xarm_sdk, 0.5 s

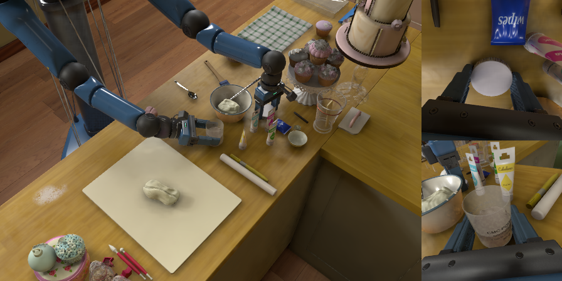R 708 240 948, 39 88 -29, 91 -41 -1, 57. L 692 464 926, 1 1 -100, 12 -99 -1, 64. Camera 1437 -197 1995, -53 31 -79, 49 87 1
right.set_servo_cartesian([707.9, 240.3, 947.5, -179.0, -73.1, 65.1])
right.set_gripper_position(518)
left.set_servo_cartesian([692.3, 463.9, 925.7, -179.3, -0.4, 6.9])
left.set_gripper_position(577)

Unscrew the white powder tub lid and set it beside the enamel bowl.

right.set_servo_cartesian([708.4, 240.3, 947.1, -178.8, -73.1, 64.9])
right.set_gripper_position(726)
left.set_servo_cartesian([692.6, 464.0, 925.2, -179.3, -0.4, 6.9])
left.set_gripper_position(695)
